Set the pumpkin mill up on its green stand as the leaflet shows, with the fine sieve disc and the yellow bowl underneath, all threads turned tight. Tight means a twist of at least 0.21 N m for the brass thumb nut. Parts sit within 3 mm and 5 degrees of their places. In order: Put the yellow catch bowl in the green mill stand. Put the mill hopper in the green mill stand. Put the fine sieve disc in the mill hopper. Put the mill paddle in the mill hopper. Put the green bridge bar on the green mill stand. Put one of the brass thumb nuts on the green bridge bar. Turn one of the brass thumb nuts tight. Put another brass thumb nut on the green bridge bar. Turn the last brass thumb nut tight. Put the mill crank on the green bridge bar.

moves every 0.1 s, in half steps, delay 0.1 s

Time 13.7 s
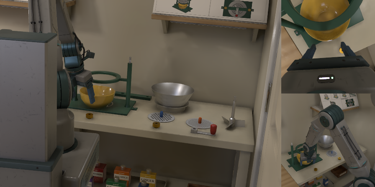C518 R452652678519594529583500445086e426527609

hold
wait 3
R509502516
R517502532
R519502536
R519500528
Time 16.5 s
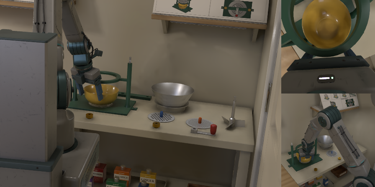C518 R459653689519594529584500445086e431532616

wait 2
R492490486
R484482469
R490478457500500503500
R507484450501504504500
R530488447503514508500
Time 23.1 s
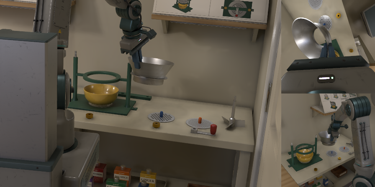C518 R502611662519594529447535422004e444514583

R402470483503478500500
R400478500506472501500
R407490519507472500500
R419502536509474498500
R436514555511478494500
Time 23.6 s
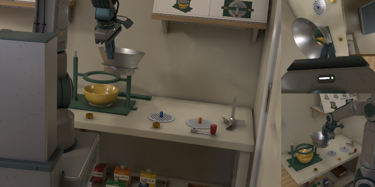C518 R477604659512593534463536414004e446510564

R454524572512482493500
R468530581511484494500
R479532578511488494500
R487524562511492494500
R493516540508494497500
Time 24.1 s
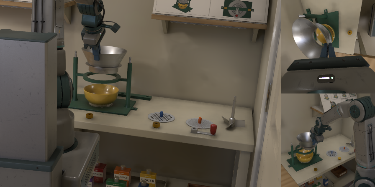C518 R465611678510590543480545413004e438513580

R497506520
hold
hold
hold
hold
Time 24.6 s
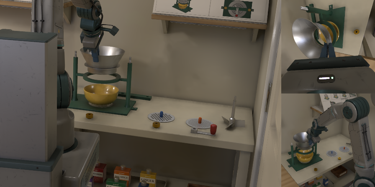C518 R463613683510588546483547413004e437514585

R500498500503500500500
hold
hold
R502512499503500500500
R502526499504500499500
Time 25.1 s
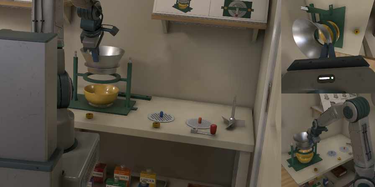C518 R463613683510588547483548414004e437514585

R502530499
R499528498
R499526498
R500524500
R501520502
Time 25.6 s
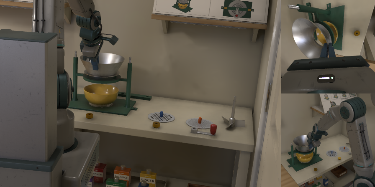C518 R463622683510587547483548414004e437516589

R500516503
R501508502
hold
hold
R500502500500500500514
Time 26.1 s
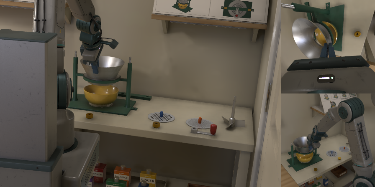C518 R464625684510587548483549414004e438517591

hold
hold
hold
R500488493
R498470484
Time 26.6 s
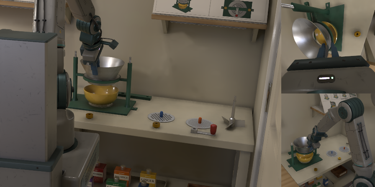C518 R463625684510587548483549414018e438517592

R500462477500498500500
R511464474496496498500
R531476474494494495500
R555490474491488492500
R577504472486484488520
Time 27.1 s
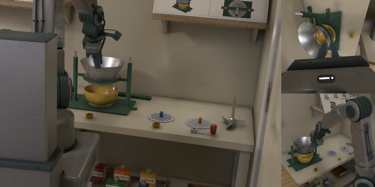C518 R468617677510588545488546412018e439514583

R593508471484480485500
R599512469484478485500
R600516470484478485500
R600520470484478485500
R598524474485478486500
